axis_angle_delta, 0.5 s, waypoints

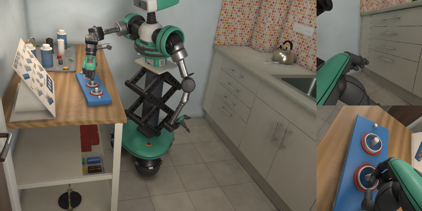R 552 88 902, -15 -20 -97, 58 77 -25, 3, tips 18 34 106, 19 59 107, 6 44 64, -10 42 58, -22 41 52. L -112 350 506, -77 32 -55, 60 63 -48, 96, tips 15 12 123, 21 -106 124, 4 -106 125, -13 -107 122, -28 -104 102. Base. Camera 1271 1380 1532, -63 -63 -47, -75 66 12

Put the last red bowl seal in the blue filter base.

right position: 0.1 0.0 2.8; rotation: -0.81 0.56 -0.16 0.3; gripper: 0.4; thumb: 0.0 0.0 0.0; index: 0.0 0.2 0.1; middle: 0.0 -0.1 0.6; ring: 0.0 -0.1 0.6; little: 0.1 -0.2 0.3
left position: 0.0 0.0 0.0; rotation: -0.47 0.88 -0.06 0.4
base: 0.0 0.0 0.0
